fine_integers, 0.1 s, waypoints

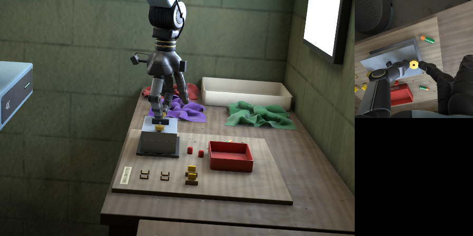R 513 405 906, 1 0 -100, 40 92 1, 21, tips 0 -23 175, 30 121 160, 0 21 177, -30 120 161. Camera 444 -1261 1326, 7 96 -26, 100 -5 7
51302,40509,90641,6429,30677,88,2058,0,-2297,17547,3034,12116,16017,0,2092,17746,-3034,12012,16107

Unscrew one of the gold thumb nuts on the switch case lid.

51235,40490,90650,-6872,30597,95,512,0,-1744,17351,3034,12483,15666,0,1286,17520,-3034,12379,15757
